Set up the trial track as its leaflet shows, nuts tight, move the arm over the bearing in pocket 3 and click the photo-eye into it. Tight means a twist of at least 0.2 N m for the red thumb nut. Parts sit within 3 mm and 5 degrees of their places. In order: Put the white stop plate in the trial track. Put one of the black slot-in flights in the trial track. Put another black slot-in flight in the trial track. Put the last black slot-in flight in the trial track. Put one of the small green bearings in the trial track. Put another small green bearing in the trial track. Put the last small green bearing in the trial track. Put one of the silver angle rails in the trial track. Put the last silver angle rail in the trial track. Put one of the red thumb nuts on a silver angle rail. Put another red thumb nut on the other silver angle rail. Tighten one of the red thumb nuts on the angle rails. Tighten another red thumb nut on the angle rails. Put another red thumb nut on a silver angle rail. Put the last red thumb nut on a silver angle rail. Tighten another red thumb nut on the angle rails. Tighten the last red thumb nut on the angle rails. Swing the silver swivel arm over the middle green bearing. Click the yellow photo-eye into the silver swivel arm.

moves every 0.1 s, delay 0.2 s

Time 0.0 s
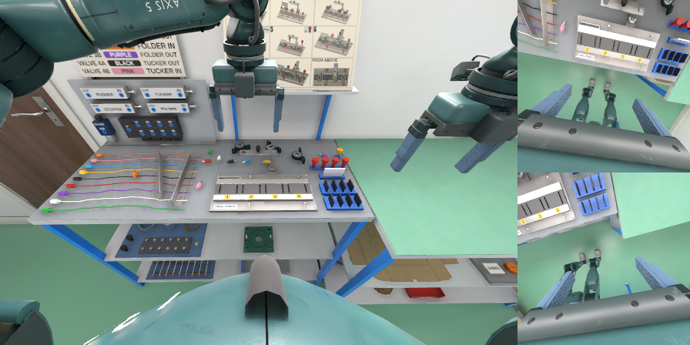C544 R582560313500600499600500498110e626503253 L496554340500600500600500498110e430510306 E502544

hold
R497493498500499500500
R492482494500497500500
R485470488500494500500
R478463482500491500500
R478458479500489500500
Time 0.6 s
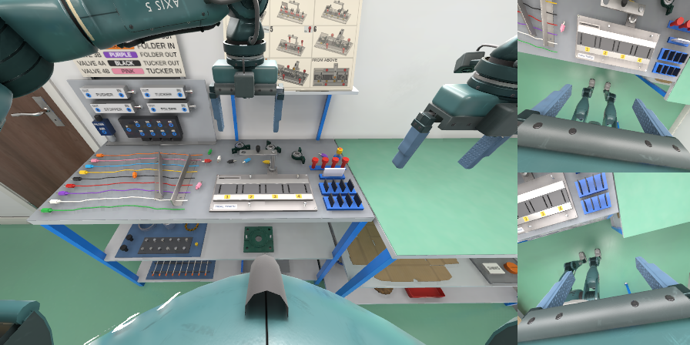C544 R580555311500600499600500501110e625502252 L496554340500600500600500498110e430510306 E502544

R484458480500491500500
R501468482500499500500
R523484483500509500500
R540496482499516500500
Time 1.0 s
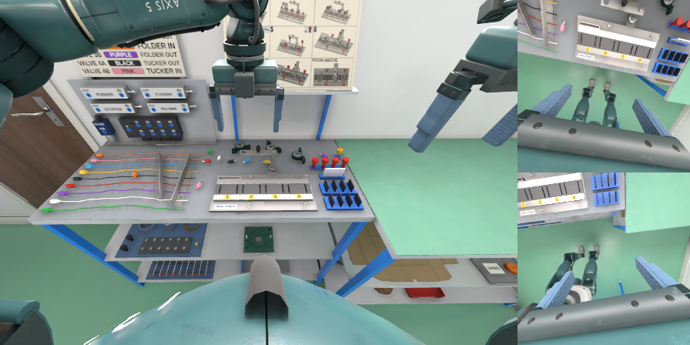C544 R572538303500600500599500513110e622495249 L496554340500600500600500498110e430510306 E502544

R547500478499519500500
R543500475500519500500e520535473
R535500473500516500500e514530475
R529500472500514499500e510525474
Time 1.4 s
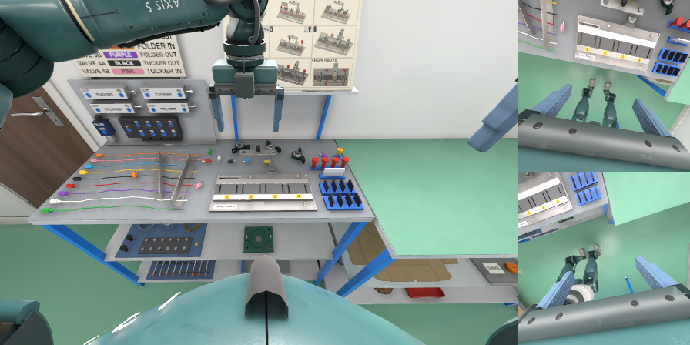C544 R588536295500600499600500491110e629504240 L496554340500600500600500498110e430510306 E502544

R525501474499513499500e504515471
R522501477499512500500e498504467
R521501478499511500500e495499464
R519503478500510499500e493499465
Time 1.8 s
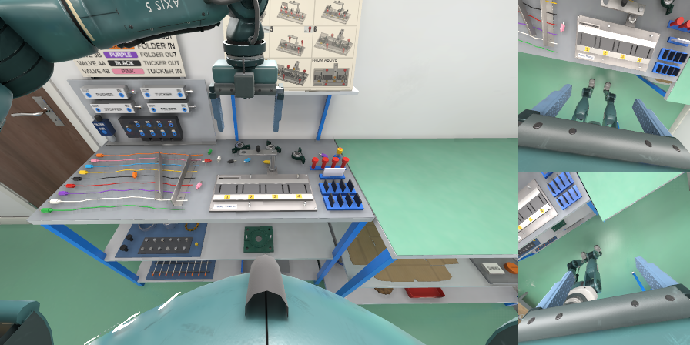C544 R599536284500600500596500472110e634515229 L496554340500600500600500498110e430510306 E502544

R518516479500510499500e491502461
R516531482499508500500e485497456
R511544489499505500500e481489460
R504551495e484489472
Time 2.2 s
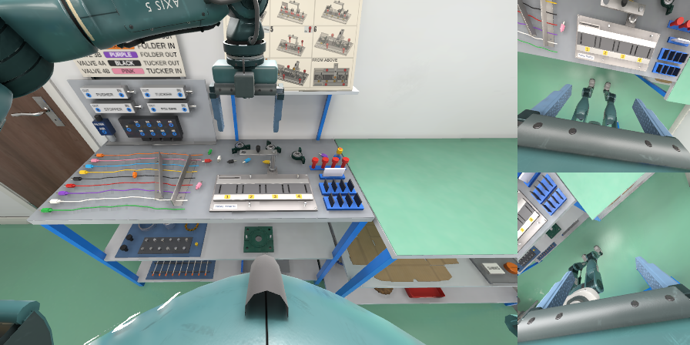C544 R607540276500600500591500458110e631516213 L496554340500600500600500498110e430510306 E502544

R501554499e492497485
R500552500e498504493
R500542500e502509497
R500529500e503508499
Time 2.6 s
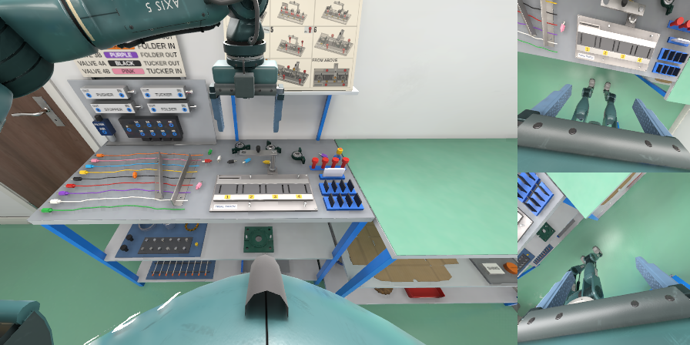C544 R609562273499600499590500456110e625513201 L496554340500600500600500498110e430510306 E502544

R500515501
hold
hold
hold
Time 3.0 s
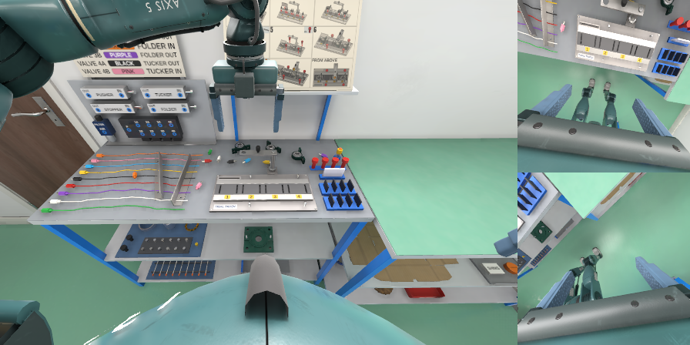C544 R609572273499600499590500456110e626516200 L496554340500600500600500498110e430510306 E502544

hold
Re505513500
Re509524502
Re510528503
Re508524504
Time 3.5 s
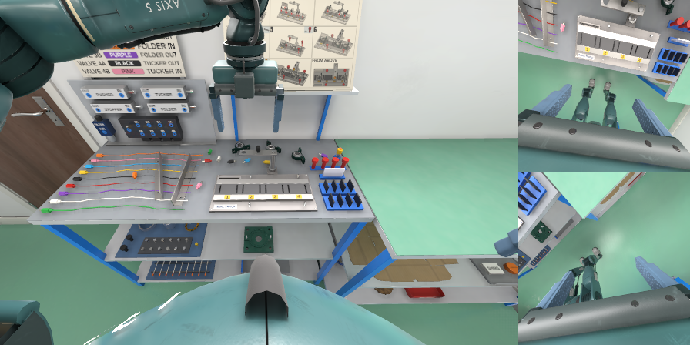C544 R609572273500600499590500456110e627517200 L496554340500600500600500498110e430510306 E502544

Re507523506
Re507524506
Re506523506
Re505520506
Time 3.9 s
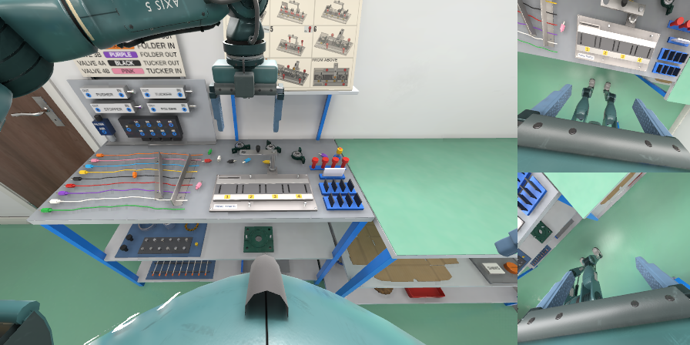C544 R609572273500600499590500456110e630528202 L496554340500600500600500498110e430510306 E502544

Re505520506
Re503520506
R500501499500500500500e503519506 Le500500500
Re502518506
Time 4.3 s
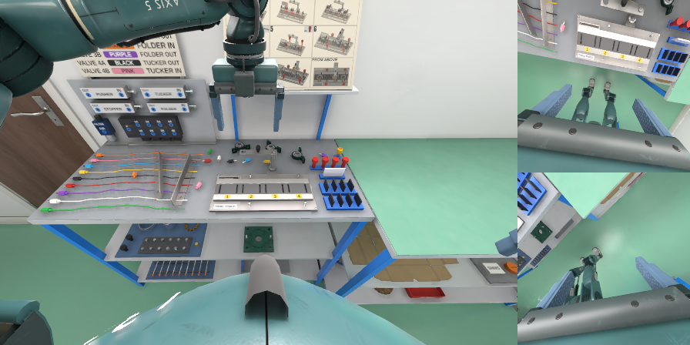C544 R609572273500600499590500456110e632537205 L496554340500600500600500498110e430510306 E502544

hold
hold
R498500502
R492500508500497500500
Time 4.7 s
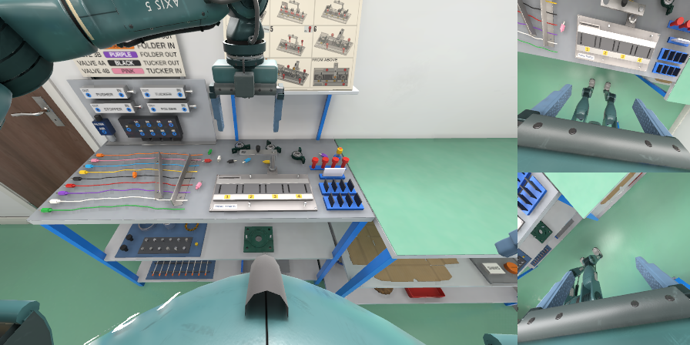C544 R609572273500600499590500456110e633542207 L496554340500600500600500498110e430509306 E502544

R483500517500492500500e508490524
R473500527500488500500
R467500533500486500500
R464500535500485500500
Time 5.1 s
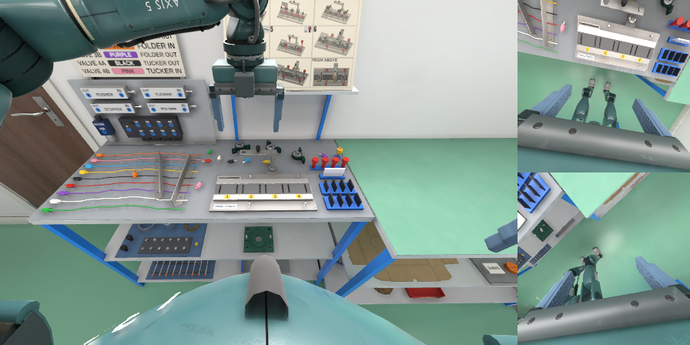C544 R606572277500600499592500460110e635541212 L496554340500600500600500498110e430510306 E502544

R464500535500484500500
R463500536501484500500
R466500533501486501500
R474500524500489501500
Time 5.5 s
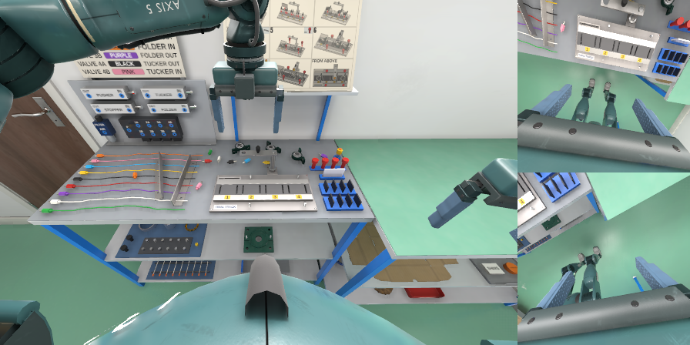C544 R591573290500600499598499481110e638538236 L496555340500600500600500498110e430510306 E502544

R485500515500493500500
R494499507
hold
R500500500
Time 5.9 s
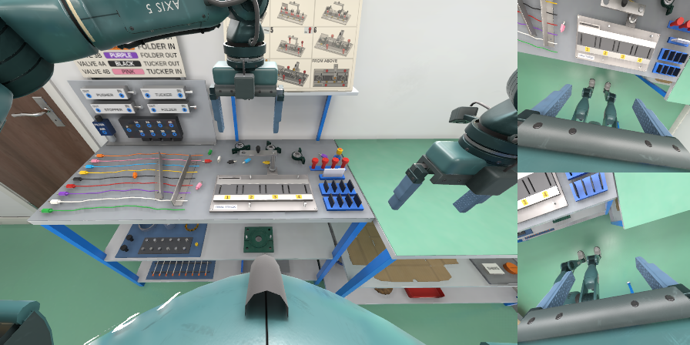C544 R580573301500600499600500497110e635537254 L496555340500600500600500498110e430510306 E502544

hold
B501500500
B508500501
B522501504
B538501506
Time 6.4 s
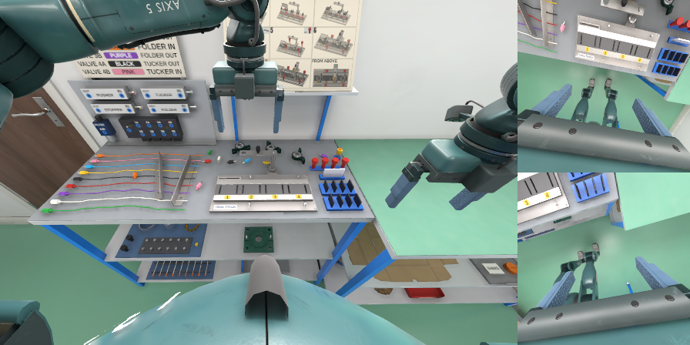C544 R580573302500600499600500498110e635537255 L496554340500600500600500498110e430510306 E502544

B550501508
B558501509
R500500500 B559502509
B554502508
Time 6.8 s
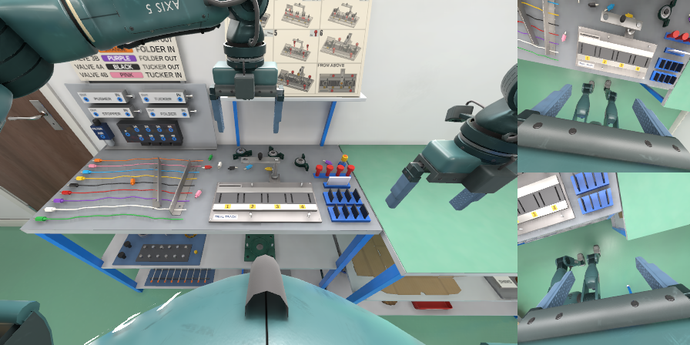C544 R580573302500600499600500498110e635537255 L496554340500600500600500498110e430510306 E502544

B545501507
B532501505
B516500503
hold
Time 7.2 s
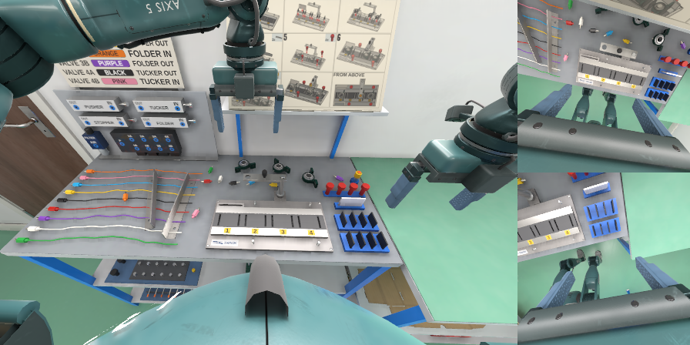C544 R580573301500600499600500497110e635537254 L496555340500600500600500498110e430510306 E502544

hold
hold
hold
hold
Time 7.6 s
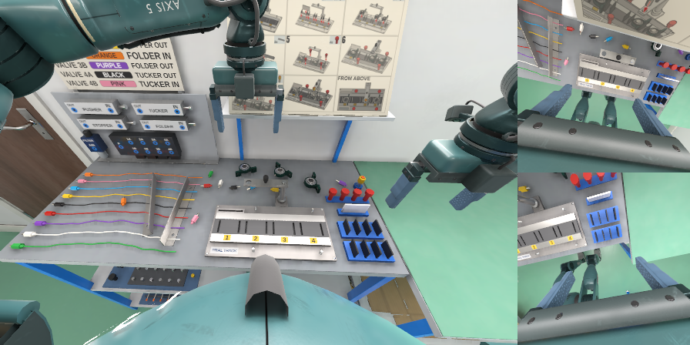C544 R580572301500600499600500498110e635537255 L496554340500600500600500498110e430510307 E502544

hold
hold
R501501504500504500496 L491502495
R501504508500509500488 L480505490
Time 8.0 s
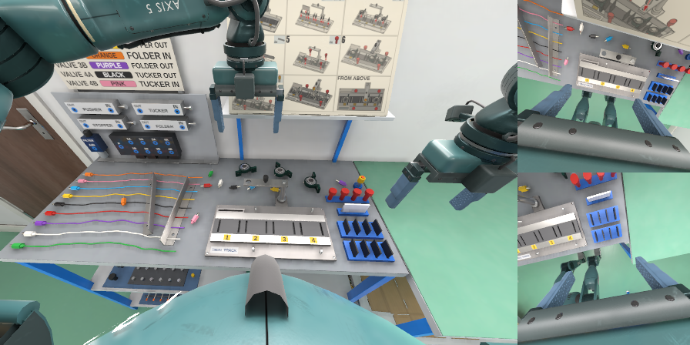C544 R580573301500600499600500497110e635537255 L496555340500600500600500498110e430510306 E502544

R501511513500514500500 L468513485
R502518516500517500489 L460521481
R503523518500519500500 L456526478
R503524518500520500491 L456526478
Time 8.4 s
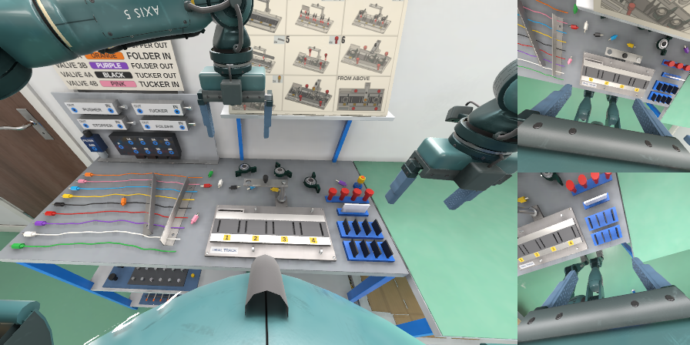C544 R580575304500600499599500486098e634538256 L489557336500600500600500498110e422511304 E502544

R503523518500520500500 L456526478e457514478
R503523518500520500492 L457526478e459514475
R503523518501520500500 L456526478e460516472
R502523518501520500492 L456527478499500500500e462518469
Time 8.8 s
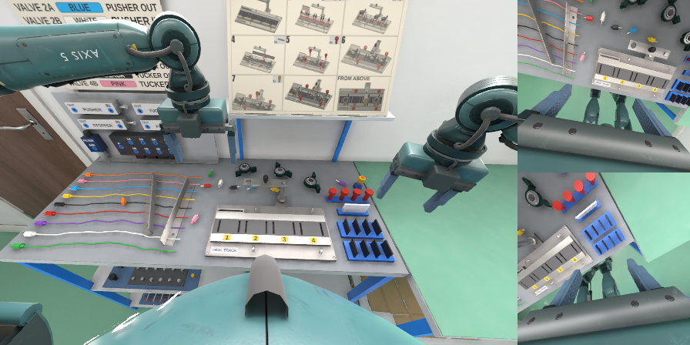C544 R581584312500600499591499459081e633540260 L471568327500600500600500498110e402517297 E502544

R502523518500520500500 L456526478
R503524518500519500491 L457526478
R503524518500519500500 L457526478
R503523518501520500492 L456527478
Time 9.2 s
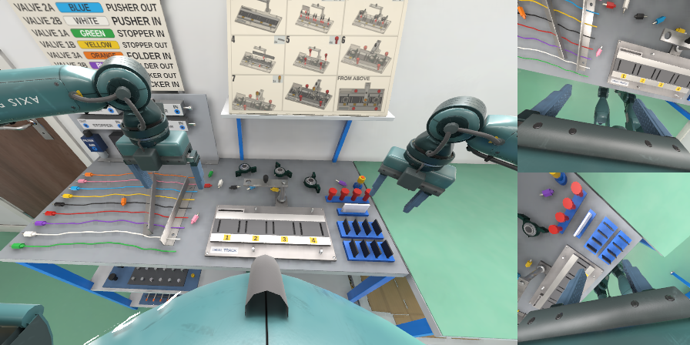C544 R582594319500600499575499434066e632543264 L452579318500600500600500498110e386525283 E502544

R503523518501520500500 L456526479
R503523518500520500492 L458525479
R503523519500520500500 L465521482
R503523519500519500492 L474515487
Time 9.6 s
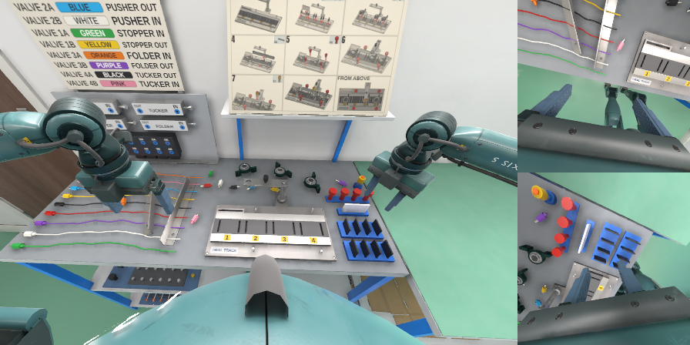C544 R583604327500600499554499416049e630546268 L434590309501600500600499499110e374534265 E502544

R503524519501519500500 L486508493
R503524518500520500491e492506512 L495503498
R503523518500520500500
R503522518501519500497
